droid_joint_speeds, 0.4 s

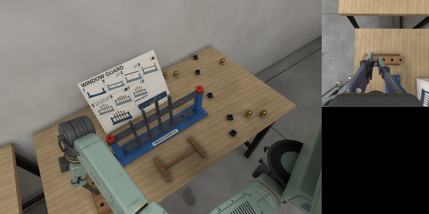R joints -76 109 81 83 96 96 103, 729 383 253, 14 39 -91, 94 -34 0, 11. Torso joints 596. Base. Camera 350 318 874, 43 -42 -80, -78 -62 -9

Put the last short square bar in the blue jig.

[0.04, 0.23, -0.27, -0.10, -0.18, 0.25, 0.19, 1.00, 0.000, 0.000, 0.000, 0.000]
